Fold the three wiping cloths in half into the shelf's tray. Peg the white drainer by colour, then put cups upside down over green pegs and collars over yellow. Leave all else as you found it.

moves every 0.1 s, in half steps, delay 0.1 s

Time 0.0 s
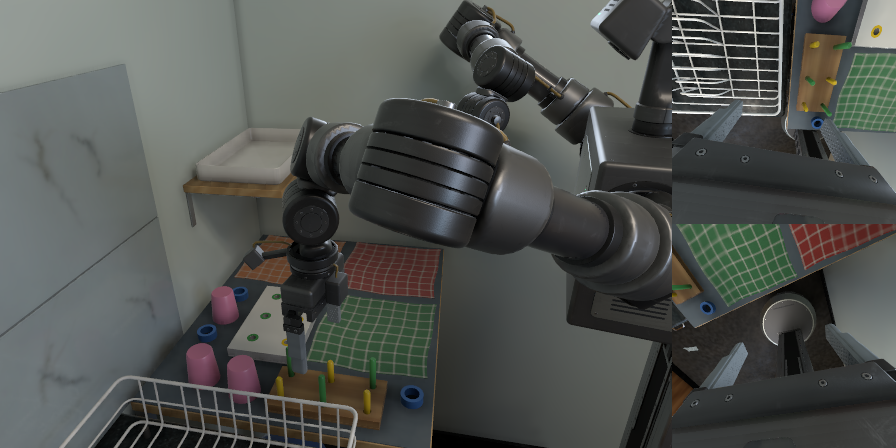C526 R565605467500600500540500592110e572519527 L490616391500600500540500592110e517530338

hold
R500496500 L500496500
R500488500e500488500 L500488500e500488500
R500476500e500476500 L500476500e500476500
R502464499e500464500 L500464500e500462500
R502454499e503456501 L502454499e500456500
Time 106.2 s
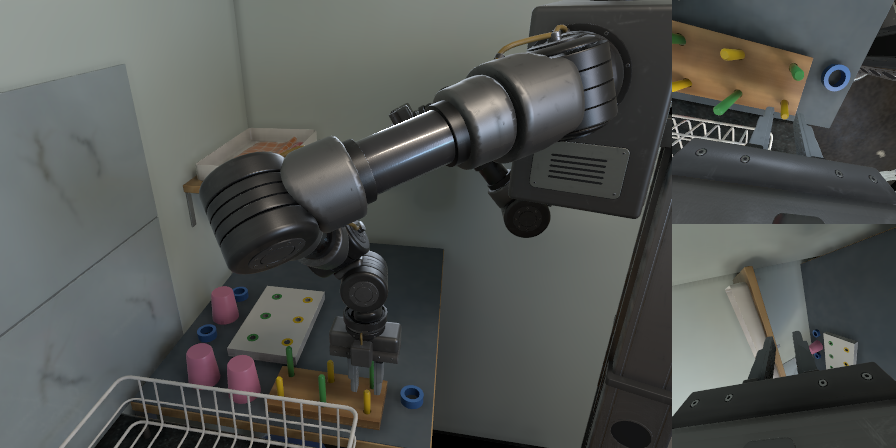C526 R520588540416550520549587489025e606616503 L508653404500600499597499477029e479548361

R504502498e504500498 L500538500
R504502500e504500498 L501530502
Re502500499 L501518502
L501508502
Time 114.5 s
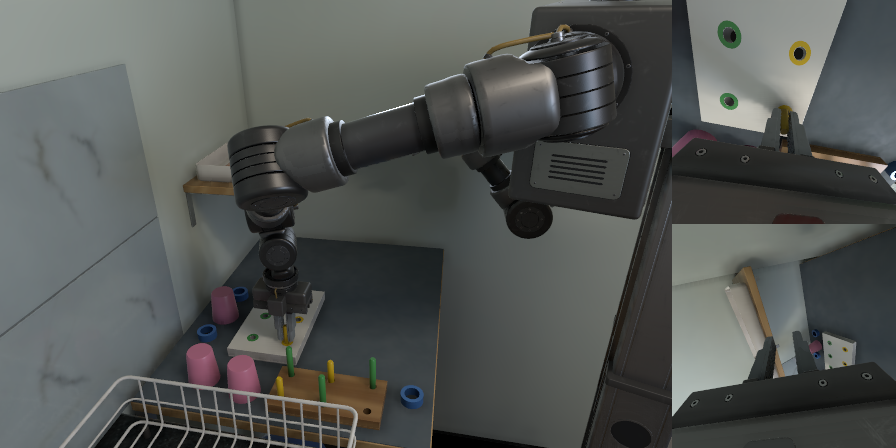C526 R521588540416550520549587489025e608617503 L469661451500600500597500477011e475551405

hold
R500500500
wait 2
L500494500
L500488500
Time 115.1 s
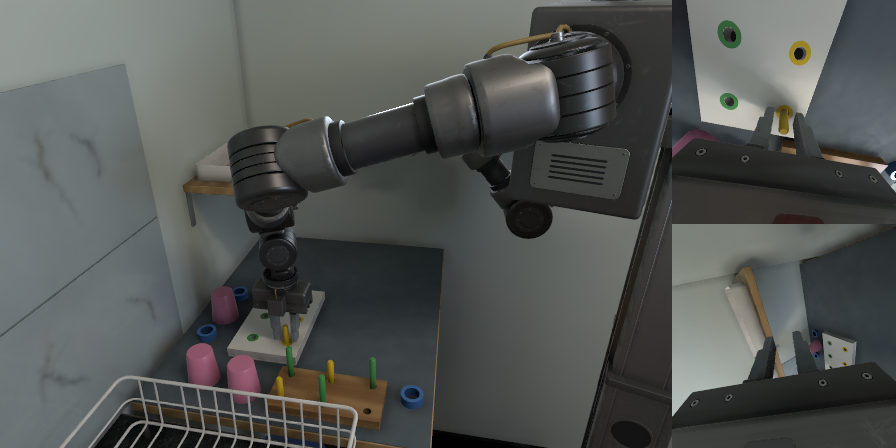C526 R521588540416550520549587489025e607617503 L469661451500600500597500477028e475551405

L500474500
L502462499
L505448498
L514438492499500498503
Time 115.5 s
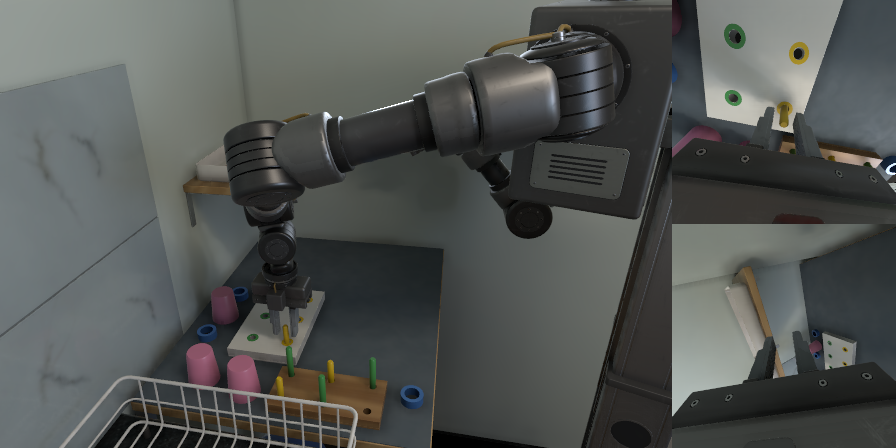C526 R521588540416550520549587489025e607617503 L469657451499600500597501477028e475548403

L530436480
L549442469
L568458451e493472451
L582476439e496484443
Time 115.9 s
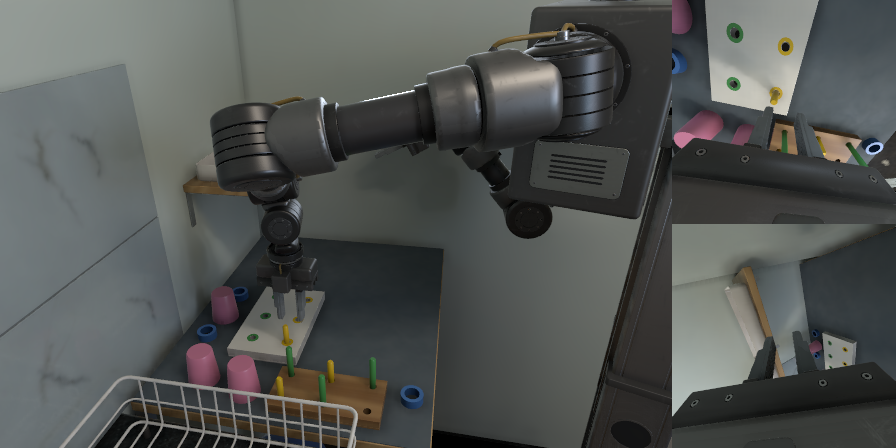C526 R521588540416550520549587489025e607617502 L474645447500600500597500477031e472541397

L588488432e500498447
L589492431e502506446
L588494432e503508454
L588496433e504512461
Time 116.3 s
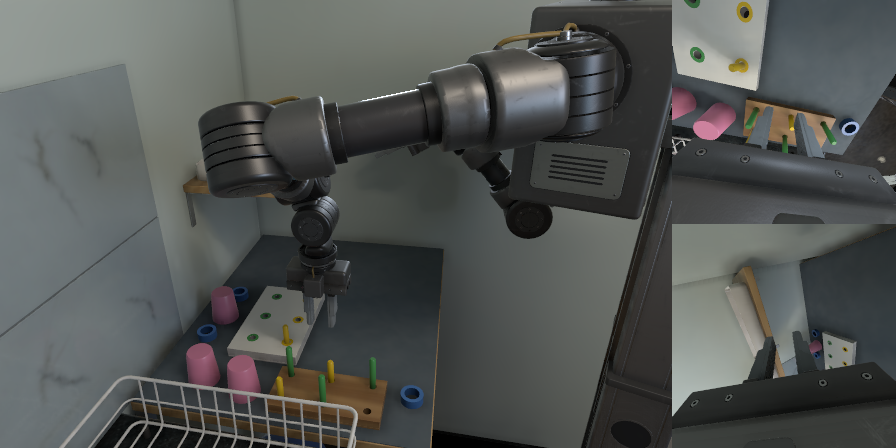C526 R521588540416550520549587489025e607617502 L491641435500600500597500477031e472540386

L580502439e505516472
L568510447e506522480
L551526462e506530484
L535540475e508538490
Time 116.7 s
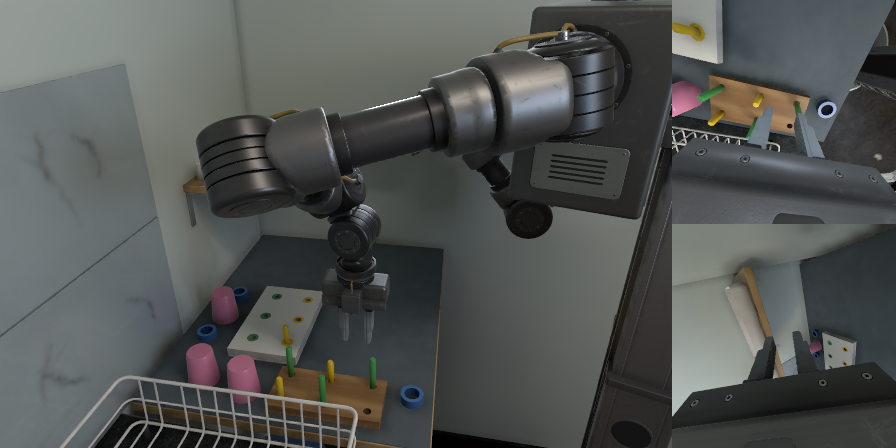C526 R521588540416550520549587489025e607617503 L505641424500600500597500477031e473543380

L519548485e511542491
L510546493e507534492
L504542498
L502538499
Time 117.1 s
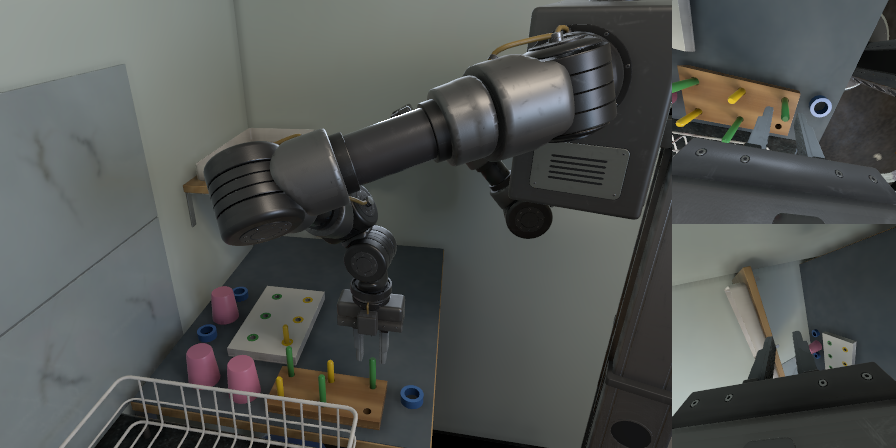C526 R521588540416550520549587489025e607617503 L512649419500600500597500477031e475550378

L500530500
L498520501
hold
hold
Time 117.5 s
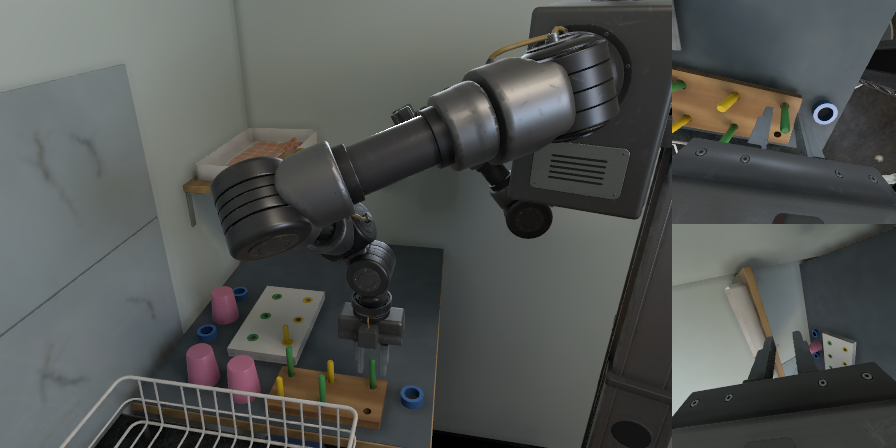C526 R521588540416550520549587489025e607617503 L512656419500600500597500477031e477555378

hold
L500500500502500499469
hold
hold
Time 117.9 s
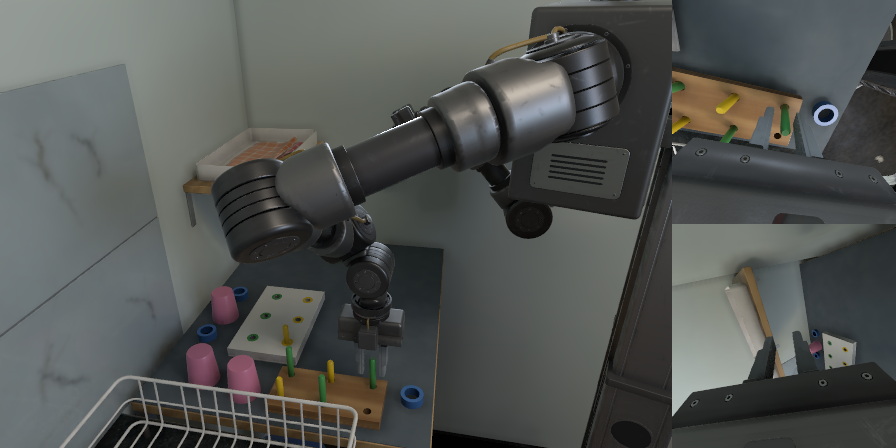C526 R521588540416550520549587489025e607617503 L512656419501600500597499477021e477555377

hold
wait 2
L500496500
L500490500499498503500
L500480500
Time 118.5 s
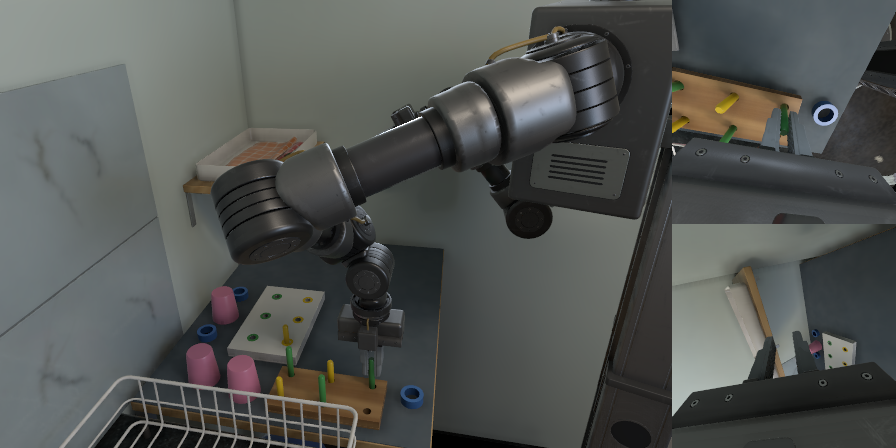C526 R521588540416550520549587489025e607617503 L512656419501600500597499477011e477555377

L501472502
L499466503
L497464503
L495456504
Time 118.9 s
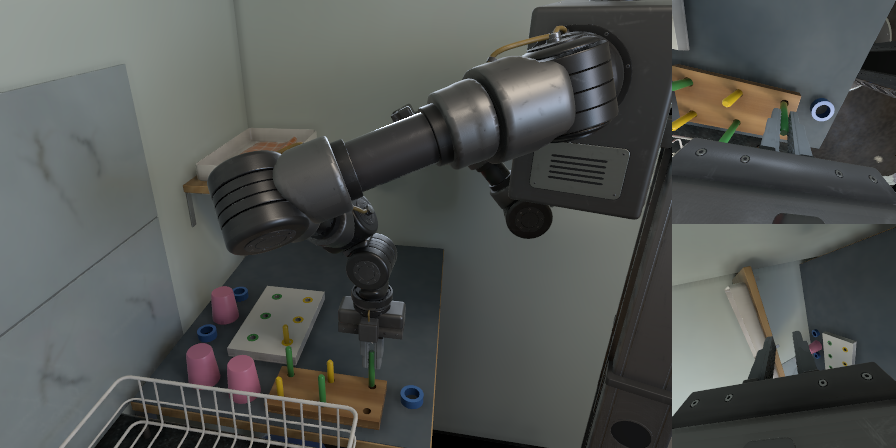C526 R521588540416550520549587489025e607617503 L512651419500600500597500478011e476552378

L495448509
L489440514e486446522
L479438521e488442521
L460448529
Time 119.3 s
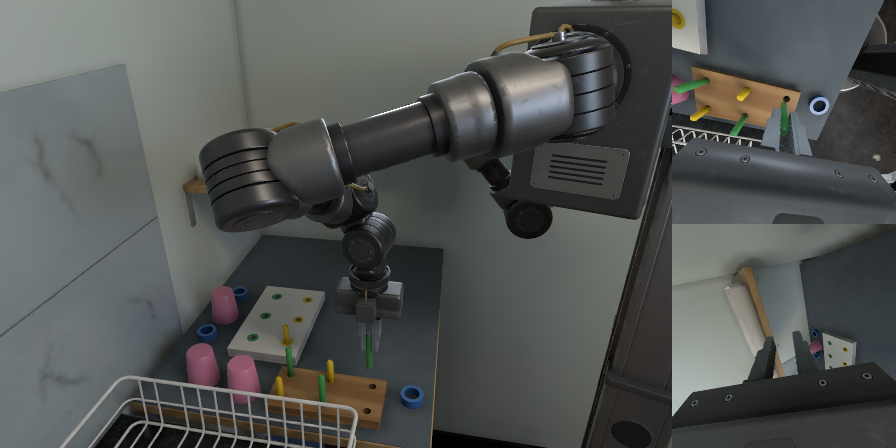C526 R521588540416550520549587489025e607617503 L510641420500600500597500478011e474544380

L442464537
L424482546
L413494550
L408500553
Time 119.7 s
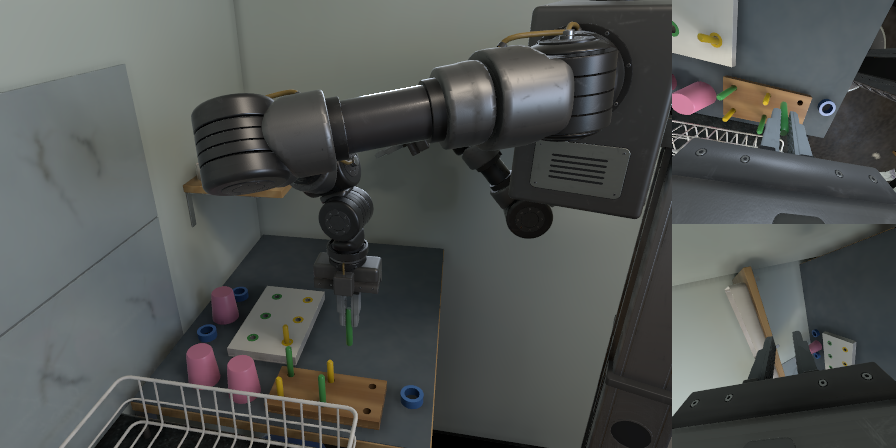C526 R521588540416550520549587489025e607616502 L502633426500600500597500478011e472536381

L408502553e496484530
L408500553
L407500551
L407500551
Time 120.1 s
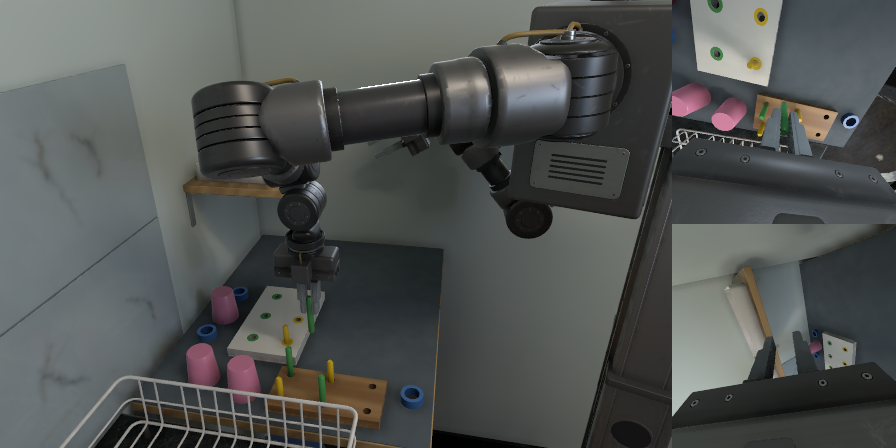C526 R521588540416550520549587489025e607617502 L482633438500600500597500477011e471533387

L409500550
L416502547
L423504544
L436514538499500503500
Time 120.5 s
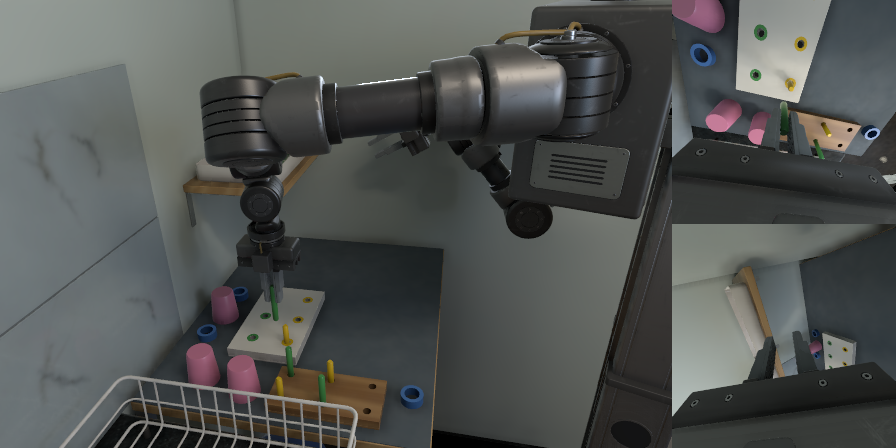C526 R521588540416550520549587489025e607617502 L464634448501600500597499478011e471533396

L446526531
L462540522
L474548516501500502500e510526537
L484546509e509528529
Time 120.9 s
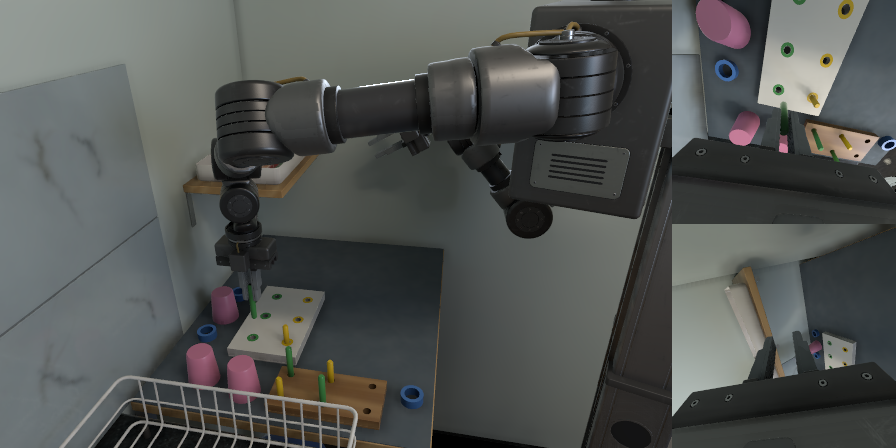C526 R521588540416550520549587489025e607617502 L452638454500600499597500477011e473537406

L488538508e508526523
L495532502
L499526503
L500520500
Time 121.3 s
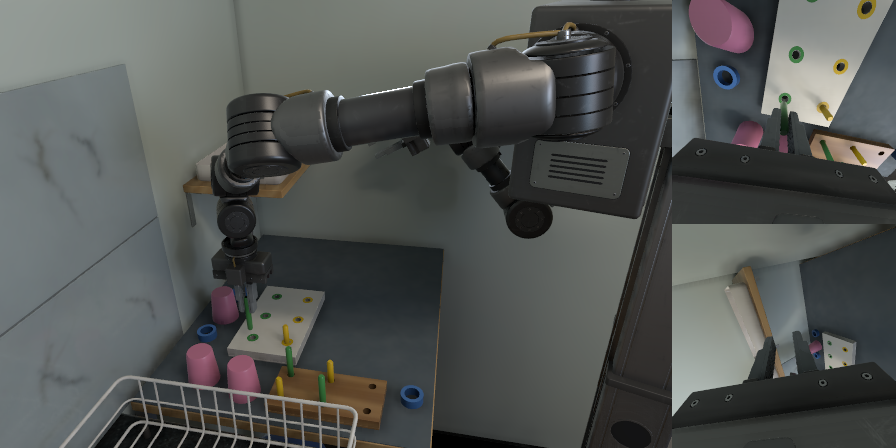C526 R521588540416550520549587489025e607616502 L450646456500600500597500477011e475542411

L500514500
hold
hold
hold
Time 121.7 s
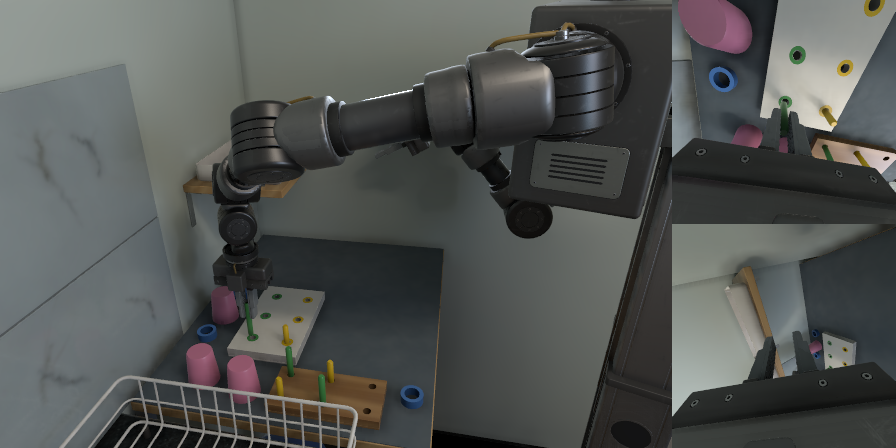C526 R521588540416550520549587489025e607616502 L450649456499600500597501477011e475544412

L502500499
L503502497
L505504496
L505506496
L503508497
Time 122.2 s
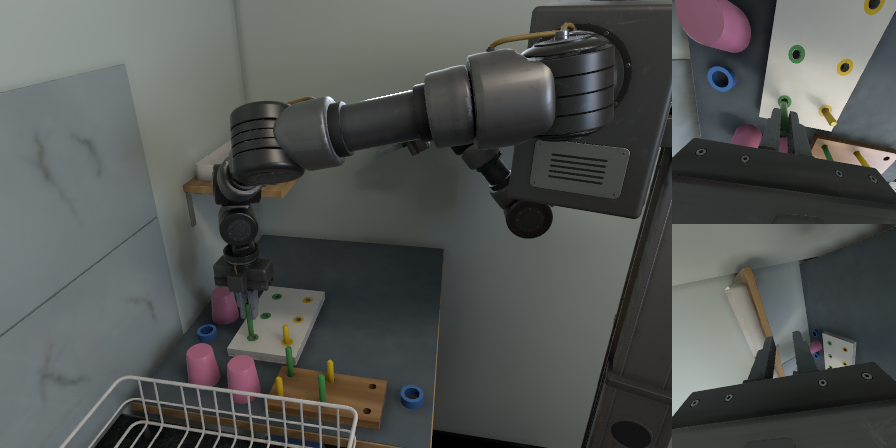C526 R521588540416550520549587489025e607616502 L450650455499600500597501477011e475545412

L502510499
L500512500
L500510500
L500510500
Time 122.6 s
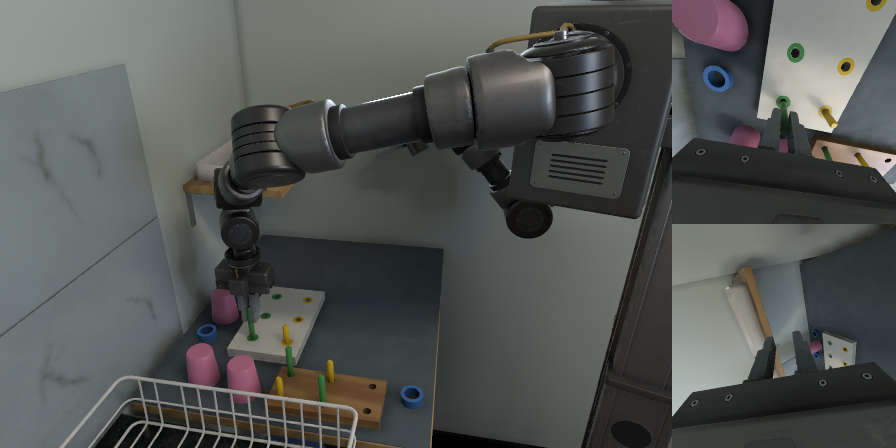C526 R521588540416550520549587489025e607616502 L451652455499600500597501477011e475546412

L499512498
L499514498
L499512498
L501510497
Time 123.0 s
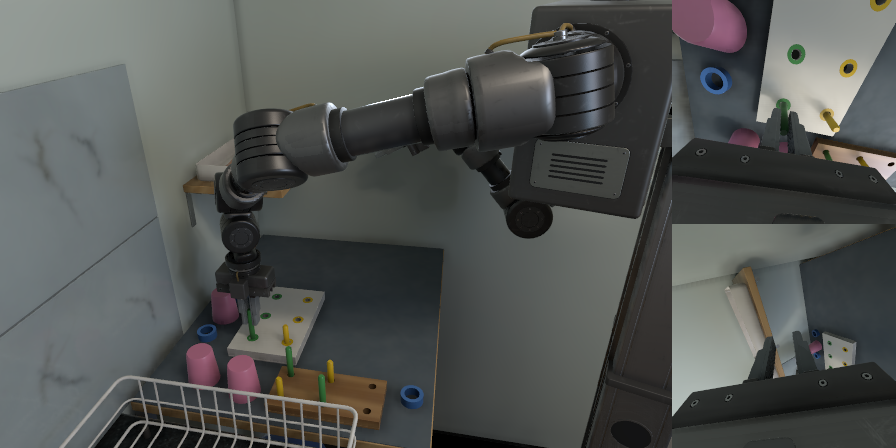C526 R521588540416550520549587489025e607616502 L451654455499600500597501477011e476548412

L501508497
L501506497
L499504498
L499504498
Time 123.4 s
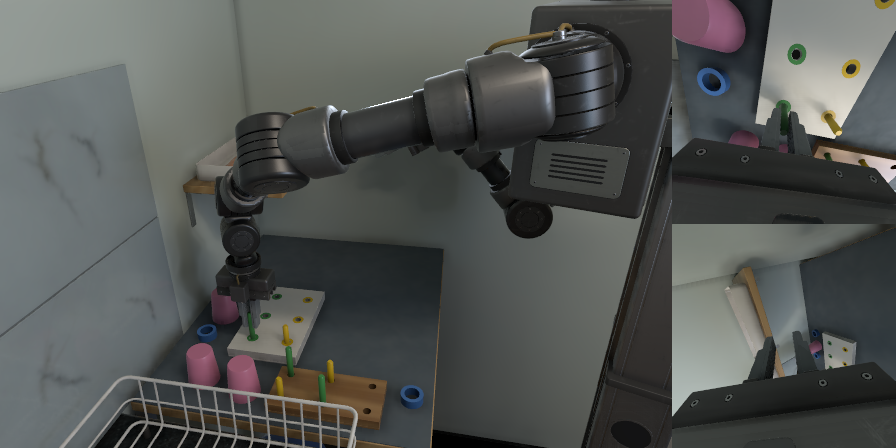C526 R521588540416550520549587489025e607616502 L451655455499600500597501477011e476549413

L499504498
L501504497
L501504497
L501506497
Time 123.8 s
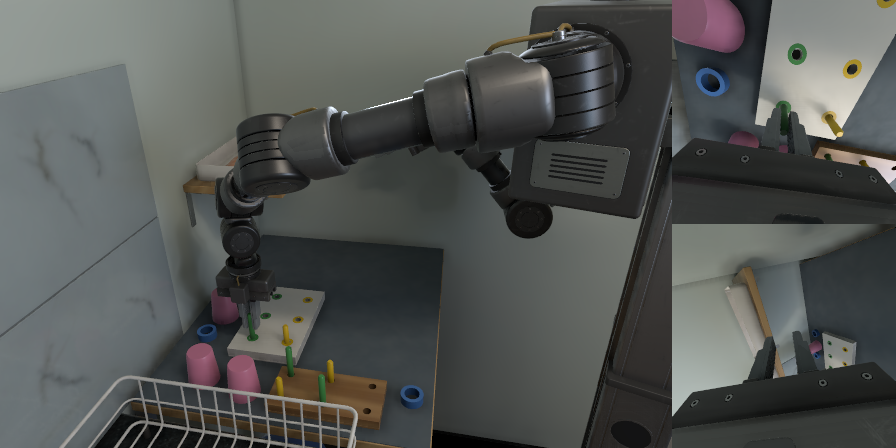C526 R521588540416550520549587489025e607616502 L451656455499600500597501477011e477549413

L500500500500500500500
L499500498
hold
hold
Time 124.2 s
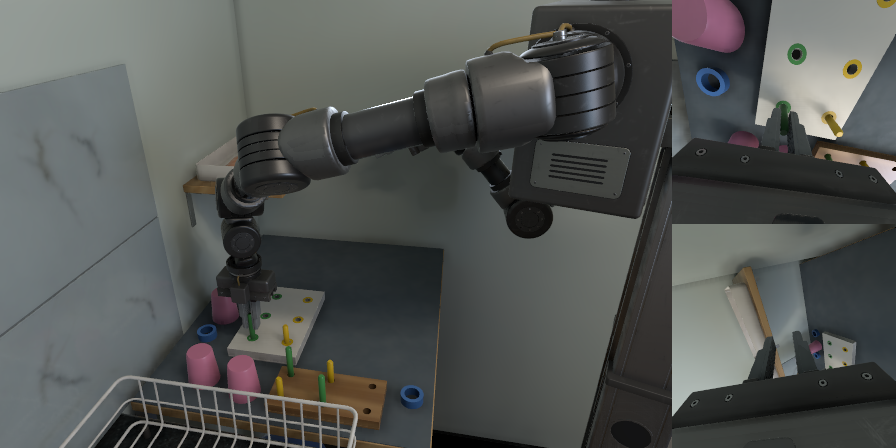C526 R521588540416550520549587489025e607616502 L451656455499600500597501477011e477549413

hold
hold
L499500498498500501517
hold
hold
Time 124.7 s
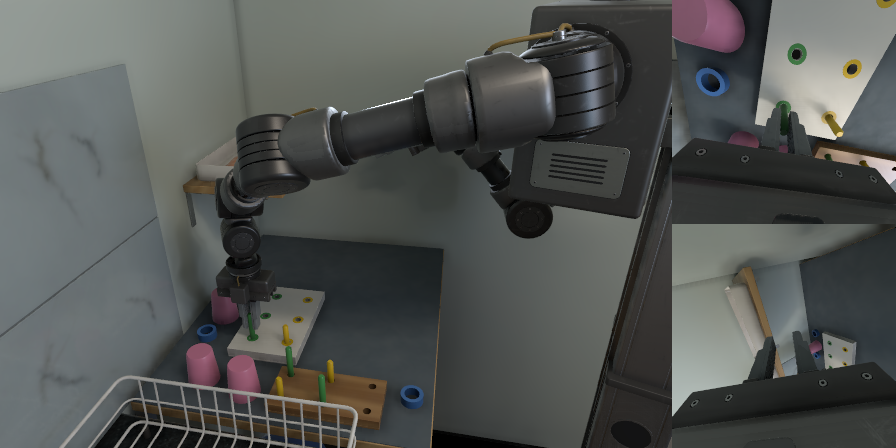C526 R521588540416550520549587489025e607616502 L451656455499600501597501477011e477549413

hold
hold
hold
L500494500
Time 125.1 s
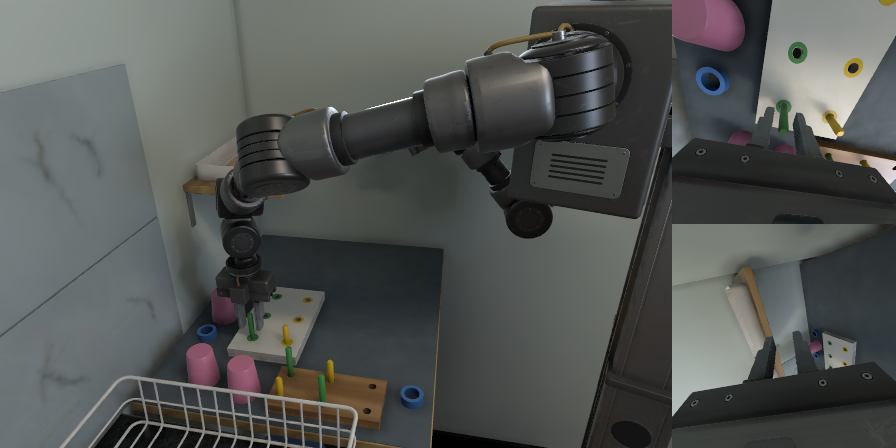C526 R521588540416550520549587489025e607616502 L450656455499600500597501477028e477549413

L500486500
L500472500
L502462499
L507448492
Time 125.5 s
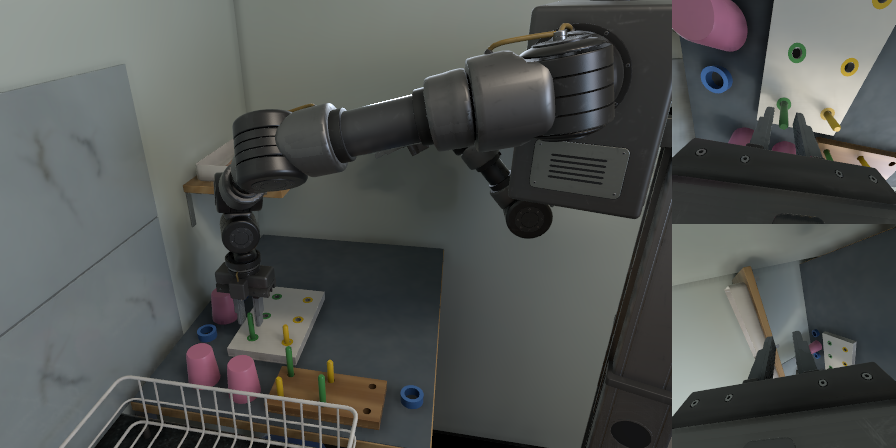C526 R520588540416550520549587489025e607616502 L450654455499600500597501477028e476547412

L516442482499500498503
L533448461502498499500
L550462440505496498500
L564482423510494498500e491482383
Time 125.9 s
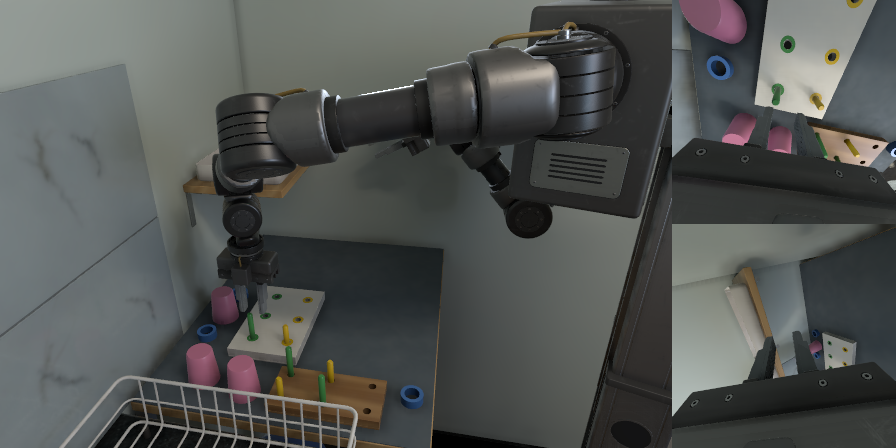C526 R521588540416550520549587489025e607616502 L455642450499600500598501478031e473540404

L569494416514490496500e501494372
L575502413515488495500e511500365
L575502413515488495500e520502370
L575502413515490495500
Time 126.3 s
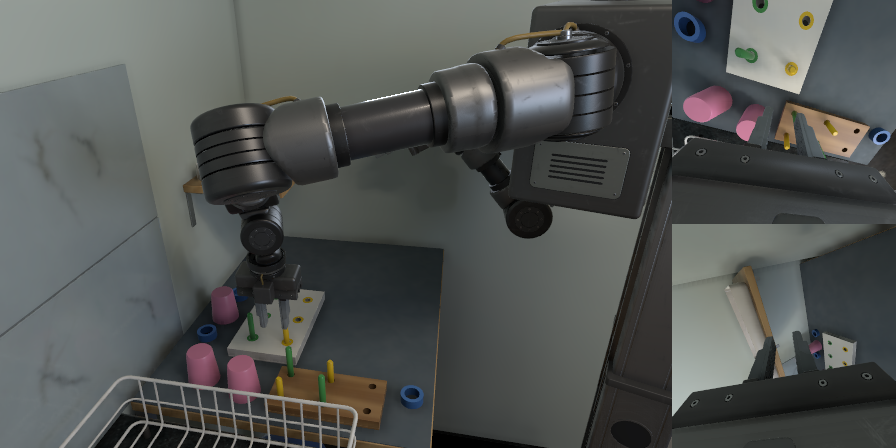C526 R520588540416550520549587489025e607616502 L468641434500600510599501485031e473538379

L574502416516490497500
L568504423514488498500
L561508431514490496500
L549518443
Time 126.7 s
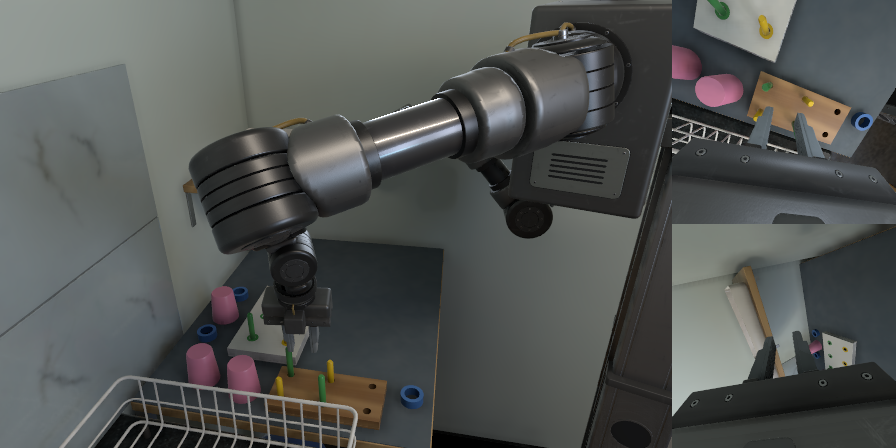C526 R521588540416550520549587489025e607616502 L482642418501598520600501492031e480539355

L538532454504498498500
L523540474
L513544485
L504544494
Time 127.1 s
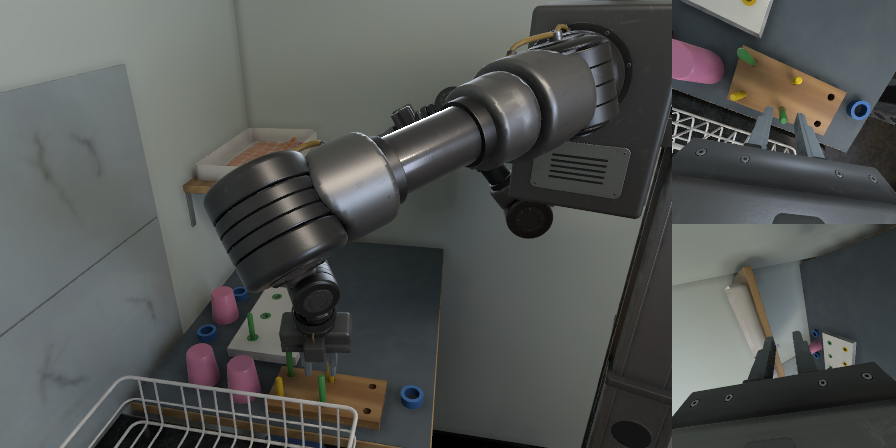C526 R521588540416550520549587489025e607616502 L489647410501597523600500494031e486542344

L501540497
L500530500e495512513
L501520502
hold
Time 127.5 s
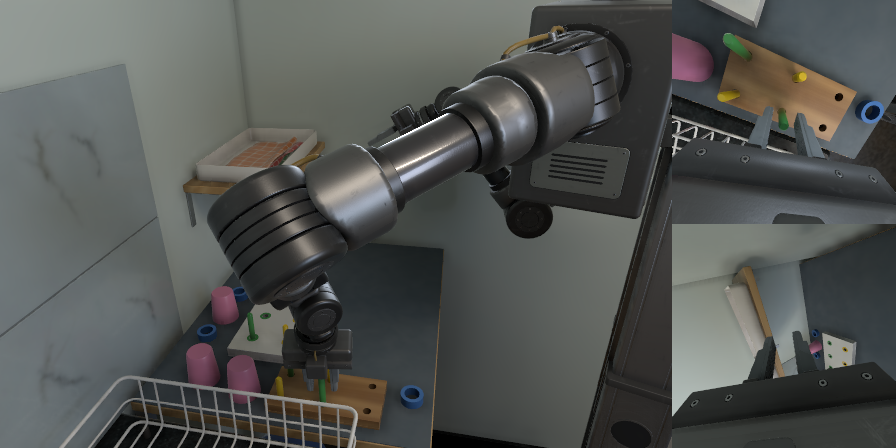C526 R521588540416550520549587489025e607616502 L489655409502597522600500494031e486546346

hold
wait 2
L500500500500500500469
L500500500
hold
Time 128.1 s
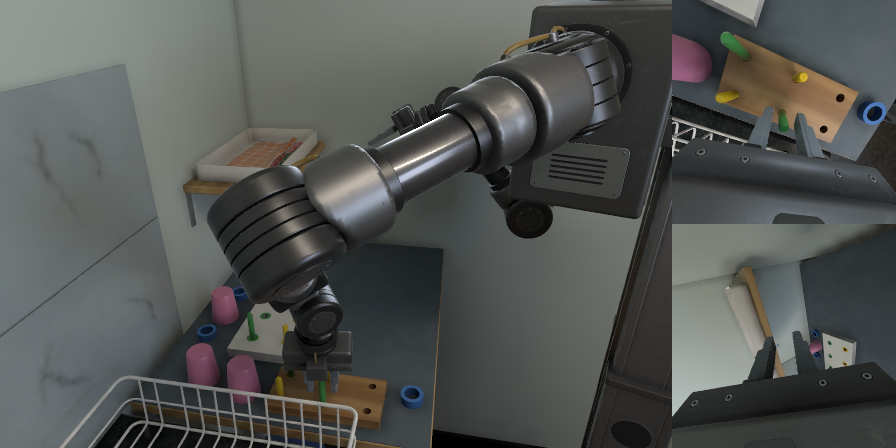C526 R521588540416550520549587489025e607616502 L489656409501597523600500494031e485547347

hold
hold
hold
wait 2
L500496500
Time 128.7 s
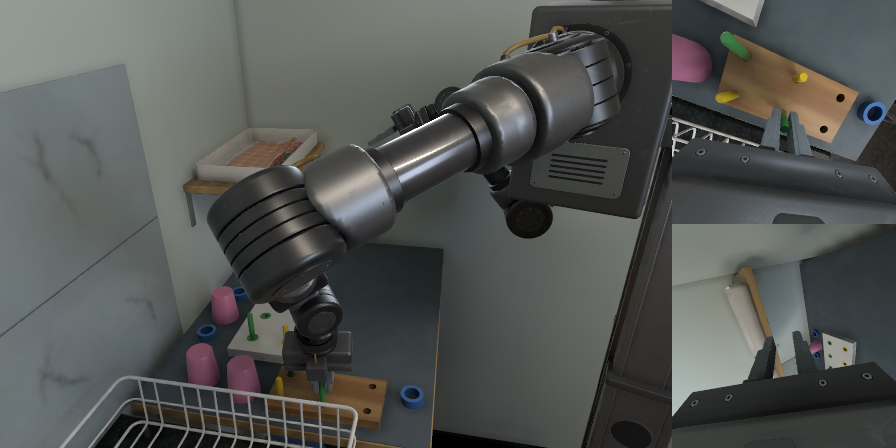C526 R521588540416550520549587489025e607616502 L489656409502597523600500494011e485547347

L500490500
L500478500
L500470500
L499464503
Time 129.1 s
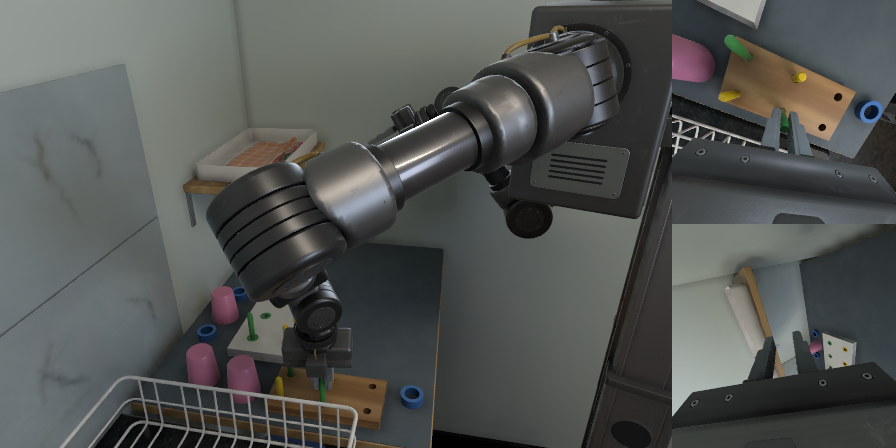C526 R521588540416550520549587489025e607616502 L489654409502597522600500494011e486546346

L500462504
L498454505
L495444509
L491436515
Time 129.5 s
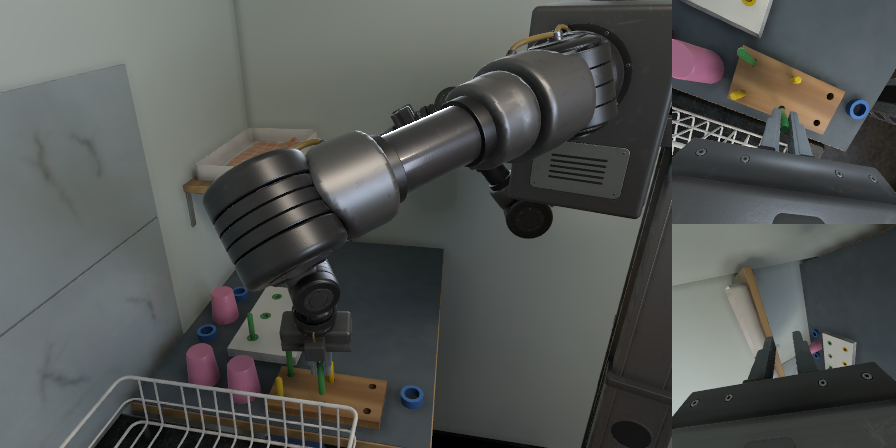C526 R521588540416550520549587489025e607616502 L489645410501597523600500494011e486542344

L488434523
L478442543e477470532
L469458562e467478557
L458480581e459488580
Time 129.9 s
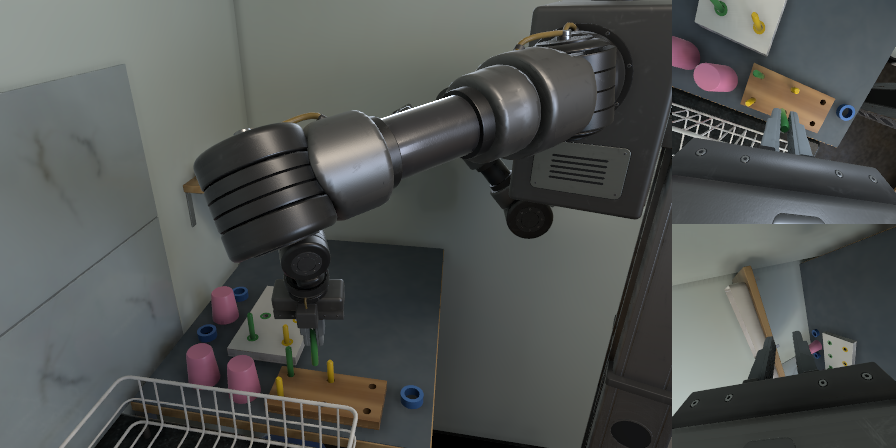C526 R521588540416550520549587489025e607616502 L486633416501597523600500494011e484536345

L453494594
L450502598
L450502598
L450500598
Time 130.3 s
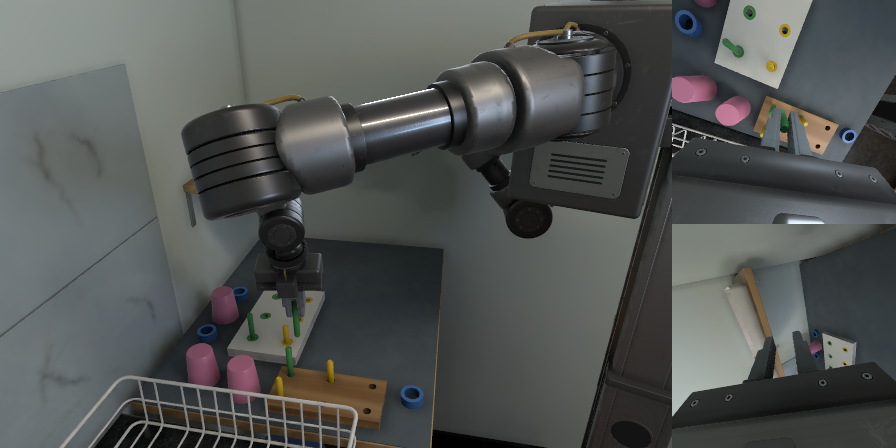C526 R520588540416550520549587489025e607616502 L476631434502597522600499494011e476535362

L451500599
L451500599e485500601
L450502598e490500599
L452502592e496502596
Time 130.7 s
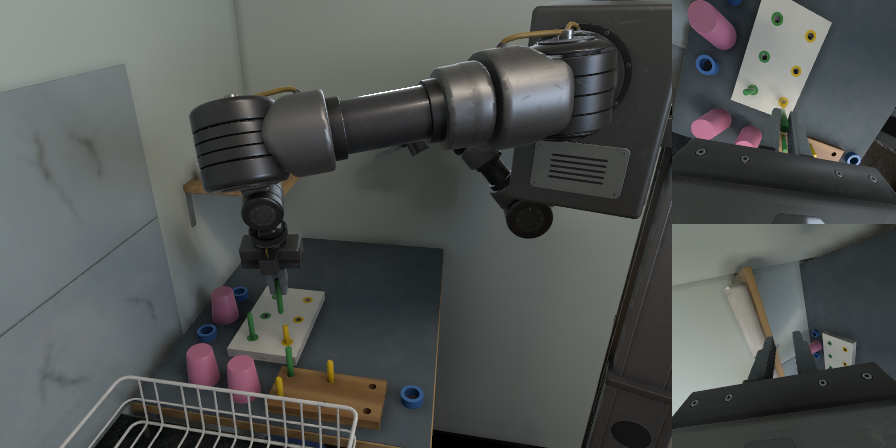C526 R521588540416550520549587489025e607616502 L468632451502597522600499494011e472536381

L455504584501498502500e500508588
L462514572e505512579
L471528557
L479542540
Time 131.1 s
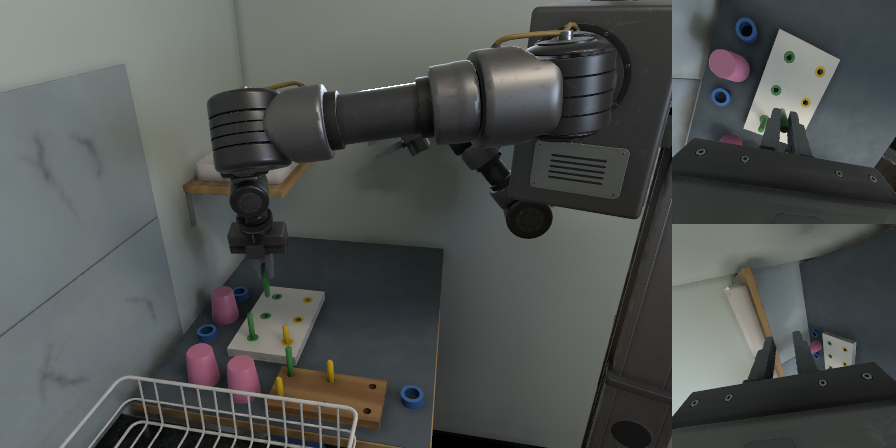C526 R521588540416550520549587489025e607617502 L458634469502597522600500495011e472537399

L486552526
L490552516
L494546511
L496536506
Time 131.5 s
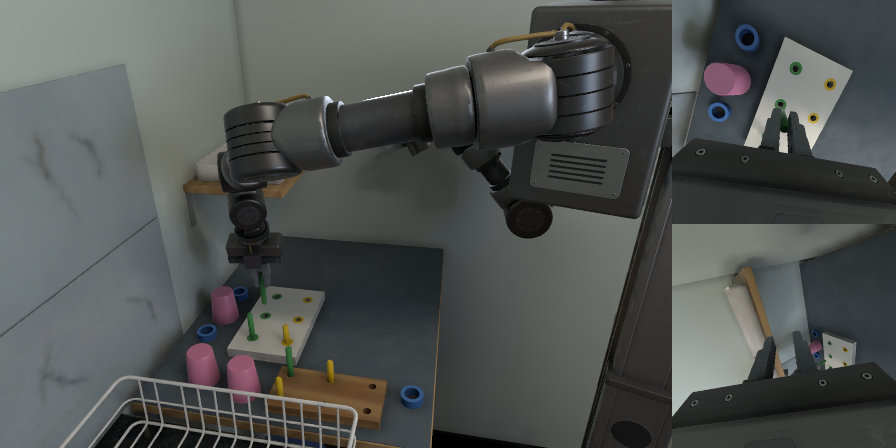C526 R521588540416550520549587489025e607616502 L455643475501597523600500495011e474544409

L499528503
L501520502
L502514499
L500508500
